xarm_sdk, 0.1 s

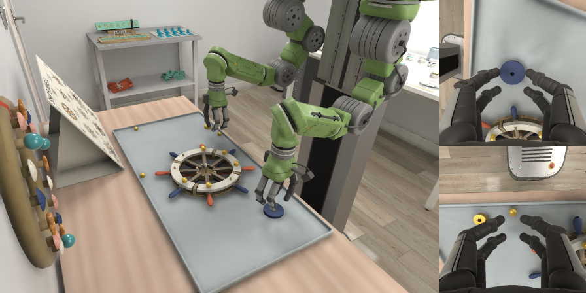R 355 -194 56, 1 0 -100, 1 100 0, 25, tips 18 -21 146, 18 20 146, -18 20 146, -18 -20 146. L 414 248 54, 0 0 -100, 97 24 0, 42, tips 19 29 147, 18 -29 147, -18 -29 147, -18 29 147. Base. Camera 881 723 630, -43 -72 -54, -87 50 3
right.set_servo_cartesian([355.0, -194.2, 55.6, 179.9, 0.4, 179.5])
right.set_gripper_position(169)
right.move_thumb(18.2, -20.7, 146.2)
right.move_index(18.4, 20.4, 146.5)
right.move_middle(-18.4, 20.0, 146.2)
right.move_ring(-18.4, -20.0, 146.3)
left.set_servo_cartesian([414.4, 247.6, 54.1, -179.8, 0.2, 104.0])
left.set_gripper_position(282)
left.move_thumb(18.8, 28.8, 146.5)
left.move_index(18.4, -29.0, 146.9)
left.move_middle(-18.4, -29.0, 147.0)
left.move_ring(-18.4, 28.8, 146.5)
base.move(0.0, 0.0, 0.0)

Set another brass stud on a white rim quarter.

right.set_servo_cartesian([354.8, -193.2, 50.2, 179.9, 0.4, 179.5])
right.set_gripper_position(171)
right.move_thumb(18.2, -21.4, 146.2)
right.move_index(18.4, 20.3, 146.5)
right.move_middle(-18.4, 20.2, 146.1)
right.move_ring(-18.4, -19.7, 146.2)
left.set_servo_cartesian([414.2, 247.6, 54.2, -179.8, 0.3, 104.0])
left.set_gripper_position(283)
left.move_thumb(18.8, 28.3, 146.5)
left.move_index(18.4, -29.1, 146.8)
left.move_middle(-18.4, -29.1, 146.9)
left.move_ring(-18.4, 28.9, 146.5)
base.move(-0.1, 0.0, 0.0)
